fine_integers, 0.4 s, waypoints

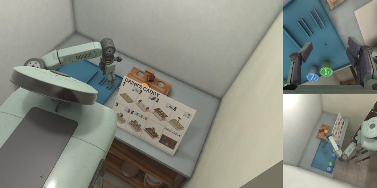R 635 32 152, 1 0 -100, -64 -77 -1, 79. Base. Camera -225 -311 1219, 61 9 -79, 30 -94 13
63526,3168,15238,-29536,10688,-209,7928,0,0,0

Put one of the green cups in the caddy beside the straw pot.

52279,14850,12193,-27211,15633,46,7928,-13,30,0
